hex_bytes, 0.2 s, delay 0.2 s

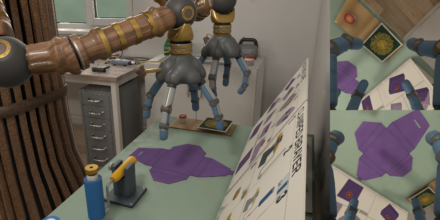R 37 337 842, 0 100 0, 44 0 90, 195, tips 0 -110 179, 109 0 179, 0 109 179, -109 0 179. L 181 320 1081, 0 100 0, 43 0 90, 119, tips 0 69 179, 70 0 179, 0 -70 179, -70 0 179. Base. Camera 475, -1 35 94, 100 2 0

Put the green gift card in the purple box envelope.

8048018E18008008000008008008008008008008008008008008008007FE8038E2800800800632800800800800800800800800800800800800800800800
